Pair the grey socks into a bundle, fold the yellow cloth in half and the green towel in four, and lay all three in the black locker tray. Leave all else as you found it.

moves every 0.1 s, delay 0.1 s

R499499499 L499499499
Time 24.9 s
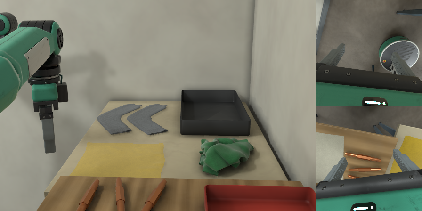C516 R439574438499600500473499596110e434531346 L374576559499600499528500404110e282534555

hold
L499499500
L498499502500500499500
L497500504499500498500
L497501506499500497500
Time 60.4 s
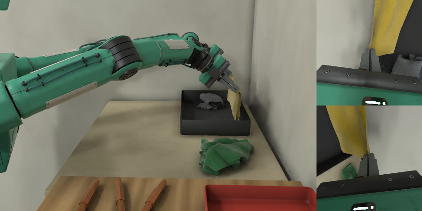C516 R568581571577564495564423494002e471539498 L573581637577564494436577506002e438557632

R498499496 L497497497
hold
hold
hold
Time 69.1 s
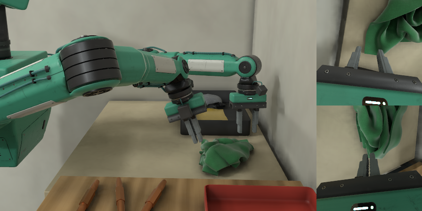C516 R526601502534594495593466484004e464531425 L571611545501600491400500495038e486559591

R502506499
R506511497
R511514496
R515513494
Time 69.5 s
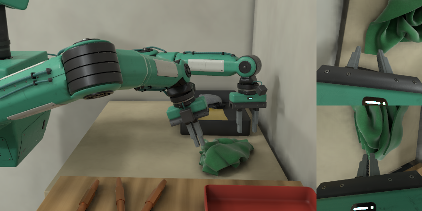C516 R528605501534594495593466484004e465532425 L571611545501600491400500495038e486559591

R518507492
R519502491
R520499491
R522493490501500502500
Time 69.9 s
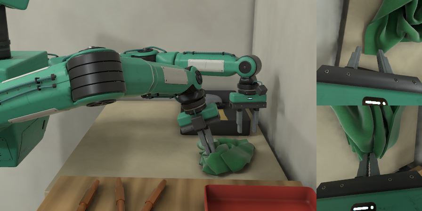C516 R536608498534594495593466484004e467536426 L571611544501600491400500495038e486559591

R524486489504500505497
R526483487507500508500
R528487485508499509506
R529493484508499509516
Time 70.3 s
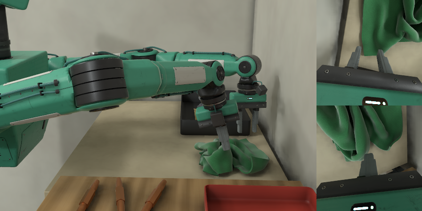C516 R547603493525597502595475482000e468539426 L571611545501600491400500495038e486559591

R529502483508499509500
R528508482508500510516
R527512483508500510500
R523512486507500508508
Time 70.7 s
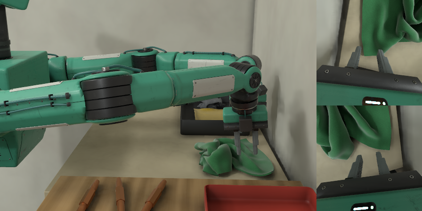C516 R559604485511598514598492481032e472547430 L571611544501600491400500495038e486559591

R517510490505499505500
R509506494503500503500
R503502497501500501500
hold
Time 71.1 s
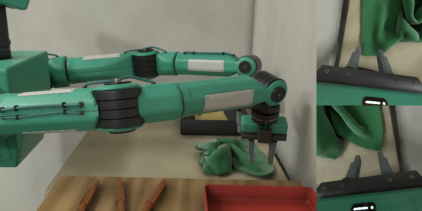C516 R566608481503598521598501482040e476554438 L571611544501600491400500495038e486559591

hold
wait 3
R498498499
hold
hold
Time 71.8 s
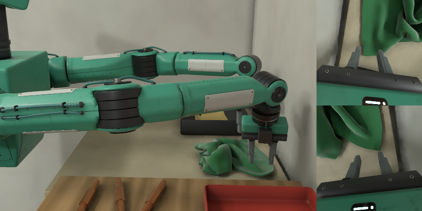C516 R566608481504598521598500482040e476555439 L571611545501600491400500495038e486559591

hold
R501507505500503500500 L499506502500497500500
R503515509500506500500 L499512504500495500500
R504521512500508500500 L500517506500493500500e501507498
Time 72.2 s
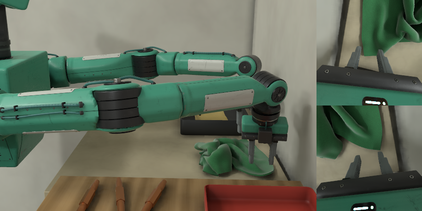C516 R566609482504598521598500480040e476555439 L571612545501600491400500493038e486559591

R505522513500508500500 L500518506500492500500
R504519512500507500500 L500515504500493500500
R503515509500506499500 L499512503500495500500
R501510506500504499500 L499508502500496500500
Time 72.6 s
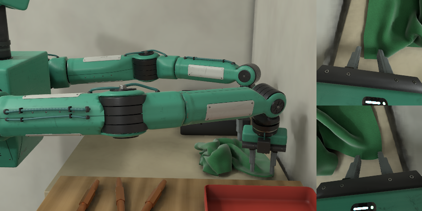C516 R569618486506598520595501470040e478560444 L571619547501600491401500483038e486562593

R500505503500503500500 L499504502
R499504502 L499502501500499499500
hold
hold
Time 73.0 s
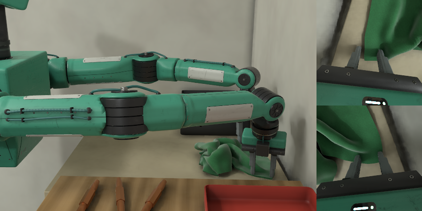C516 R570620488507598520594500465040e478561446 L571622547502600491402500479038e486563593

R499503500500500500490 L499501501500500500488
R499503500500500500490 L499501502500500500475
R499503499500500500490 L499502502
R499502499500500500490 L499502502500500500493
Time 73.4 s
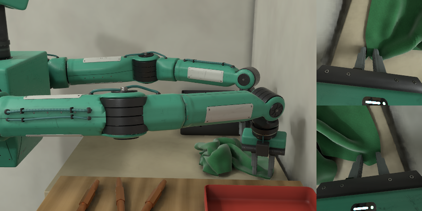C516 R570620488507598519594500465030e478561446 L571622548502600491402500479013e486563593

R499502498500499500490 L499502502500500500493
R499501498500499500490 L499501503
R498499498500500500491 L499499502
R498495499500500500494 L499495502
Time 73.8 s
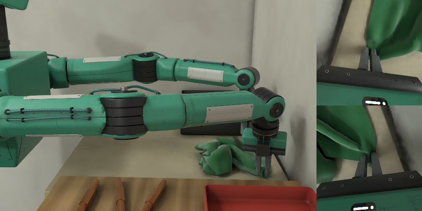C516 R570620488507598520594500466011e478561446 L571622548502600491402500479005e486563594

R497486499 L497486501
R496478500 L495478501
R495481500 L495481500
hold
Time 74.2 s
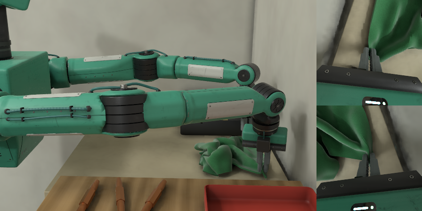C516 R570617487507598520594500465005e478558444 L572619548502600491402500479005e486561595

R499499500500500500490
hold
hold
hold
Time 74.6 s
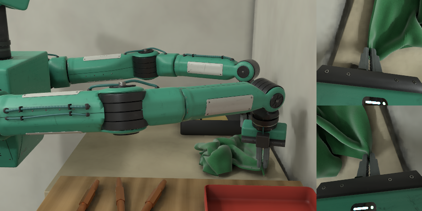C516 R569614487507598520594500465004e477558444 L571616548502600491402500479005e486560595

hold
R498499499 L498499500
hold
R498499500
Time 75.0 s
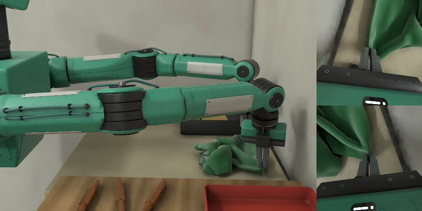C516 R569614487507598520594500465004e477557444 L571615548502600491402500479005e486560596

hold
hold
R496487500 L497486501500501499500
R493474500500499499500e498485498 L495472501500502499500
R490459500500498498500 L492456501501504498500
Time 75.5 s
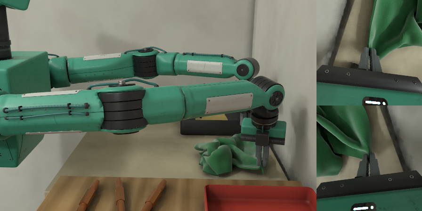C516 R568611487507598520594500466004e477557443 L571612548503600491402501480005e486559596

R487451499499497497500 L490449501501505498500
R485447499 L489445502500505498500e494473504
R484447499500498498500 L488445503500505498500e493472504
R483448499500497498500 L486445503500505498500e492472504
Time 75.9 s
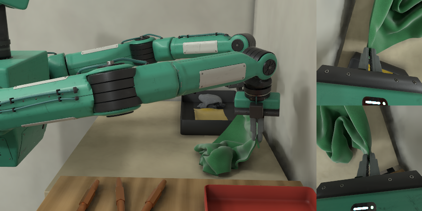C516 R563591487510598519595496468004e474545438 L567591549505600492401504487005e484549600

R481449499499497498500 L484445502500505498500
R479450499499497498500 L483446502500505498500
R478450500499497498500 L482447503500505497500
R477450500500497498500 L480448503500505497500
